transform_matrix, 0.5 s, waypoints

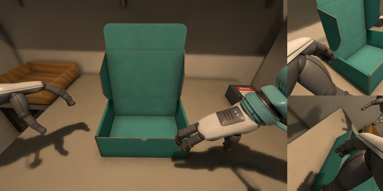R 380 -150 151, 17 0 -99, 5 100 1, 96, tips 15 -9 124, 21 103 125, 4 104 126. L 452 236 195, -6 -52 -85, -91 37 -17, 83, tips 15 3 124, 21 -95 126, 4 -96 126. Base. Head 0 36. Camera 182 0 451, 81 0 -58, 0 -100 0
right matrix: -0.984 0.053 0.171 0.380 0.053 0.999 -0.003 -0.150 -0.171 0.006 -0.985 0.151; gripper: 0.096; thumb: 0.015 -0.009 0.124; index: 0.021 0.103 0.125; middle: 0.004 0.104 0.126
left matrix: -0.405 -0.913 -0.058 0.452 -0.768 0.373 -0.521 0.236 0.497 -0.166 -0.852 0.195; gripper: 0.083; thumb: 0.015 0.003 0.124; index: 0.021 -0.095 0.126; middle: 0.004 -0.096 0.126
base: 0.000 0.000 0.000
head: -0.001 0.622

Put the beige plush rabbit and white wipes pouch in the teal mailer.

right matrix: -0.984 0.056 0.169 0.381 0.056 0.998 -0.002 -0.149 -0.169 0.008 -0.986 0.151; middle: 0.004 0.103 0.126
left matrix: -0.769 -0.637 -0.049 0.427 -0.598 0.745 -0.296 0.202 0.225 -0.199 -0.954 0.176; gripper: 0.084; index: 0.021 -0.096 0.126
base: 0.000 0.000 -0.001
head: -0.001 0.624
